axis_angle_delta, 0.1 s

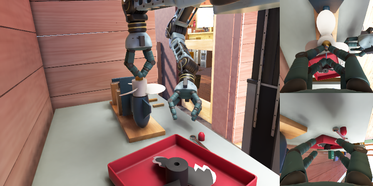R 291 -27 77, 43 63 -64, -82 57 0, 50, tips 19 -33 131, 19 33 131, -19 33 131, -19 -33 131. L 425 -83 233, 0 0 -100, -100 0 0, 7, tips 18 12 130, 19 -12 131, -19 -5 128, -19 6 128. Base. Camera 605 536 355, -26 -92 -29, -96 29 -7

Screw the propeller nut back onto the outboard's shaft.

right position: 0.0 0.0 0.0; rotation: -0.96 -0.18 -0.22 0.1; gripper: 5.0; thumb: 0.0 0.0 0.0; index: 0.0 0.0 0.0; middle: 0.0 0.0 0.0; ring: 0.0 0.0 0.0
left position: 1.1 -0.4 -0.1; rotation: 0.00 0.00 -1.00 37.5; gripper: 0.0; thumb: 0.0 -0.8 -0.4; index: 0.0 1.6 -0.7; middle: 0.0 0.8 -0.4; ring: 0.0 -0.9 -0.4
base: 0.0 0.0 0.0
